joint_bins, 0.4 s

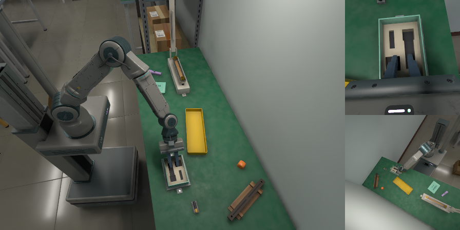R joints -12 44 -30 111 139 -23 110, 549 -226 31, 9 -59 -80, -99 -15 0, 21. Torso joints 496. Base. Camera 520 -583 888, 4 61 -79, 100 -6 0

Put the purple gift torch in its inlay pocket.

123 110 132 137 127 121 122 49 128 128 128 128
